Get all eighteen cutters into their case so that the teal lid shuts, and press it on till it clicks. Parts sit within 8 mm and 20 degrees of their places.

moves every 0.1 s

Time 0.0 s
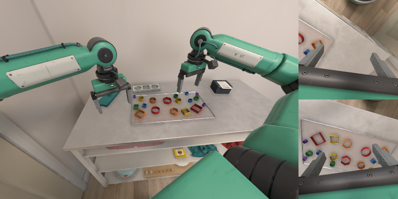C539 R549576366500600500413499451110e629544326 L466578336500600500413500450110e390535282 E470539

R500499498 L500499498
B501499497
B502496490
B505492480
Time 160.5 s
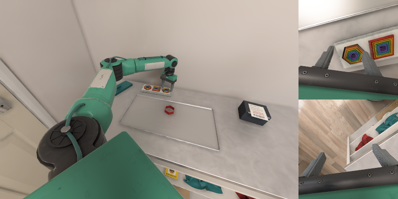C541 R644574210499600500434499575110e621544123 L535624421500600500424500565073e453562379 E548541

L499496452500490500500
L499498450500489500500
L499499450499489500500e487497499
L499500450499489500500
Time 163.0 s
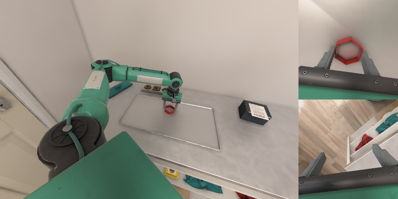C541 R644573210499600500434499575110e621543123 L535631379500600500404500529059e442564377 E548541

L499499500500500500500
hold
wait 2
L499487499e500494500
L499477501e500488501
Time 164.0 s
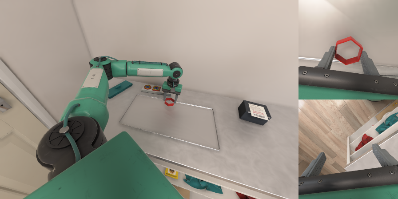C541 R644574210499600500434499575110e621543124 L535621389500600500408500539059e442560378 E548541

L500496550500511500500
L500499550500511500500
L499499550501510500500
L499499549501510500500
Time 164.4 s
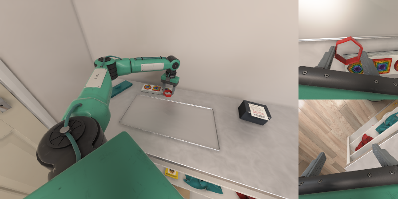C541 R644574210499600500434499575110e621543123 L535620412500600499415500553059e447561378 E548541

L500500546501511500500e521498503
L500502542501511500500
L500503534501511500500
L499505525501510500500
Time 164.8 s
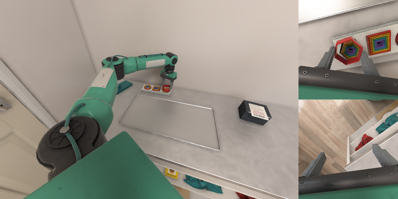C541 R644574210499600500434499575110e621543123 L535622429500600499425500566059e455561379 E548541

L499506514501508500500
L499506505501505500500
L499503501
hold
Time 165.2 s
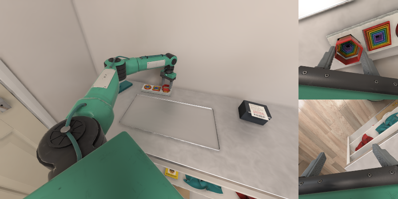C541 R644574210499600500434499575110e621543123 L535624431500600500430500571059e458562379 E548541

hold
L500500499
L500502499
L500503499500501499500
L500504499
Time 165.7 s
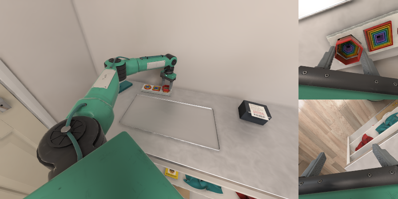C541 R644574210499600500434499575110e621543123 L535625431500600500430500572059e458562379 E548541

L499504500
L499504500
L500504499
L500504499
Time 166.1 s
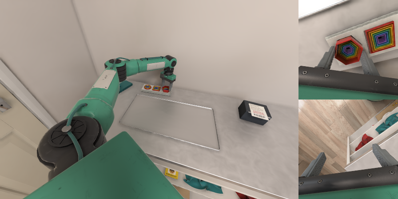C541 R644574210499600500434499575110e621543123 L536628431501600500430500572059e458563379 E548541

L499504499
L499505499
L499505499
L499504500
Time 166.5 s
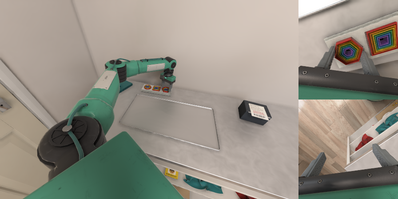C541 R644574210499600500434499575110e621543123 L535630431500600500430500572059e458564379 E548541

L500503500
hold
L499500499
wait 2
L499500499500500501510
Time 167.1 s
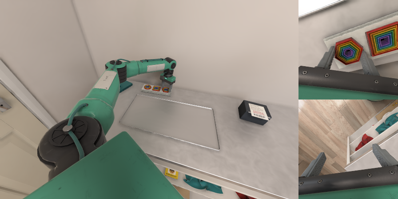C541 R644574210499600500434499575110e621543123 L535631431501600500430500571059e458565379 E548541

L499500499500500501505
hold
hold
L499495499
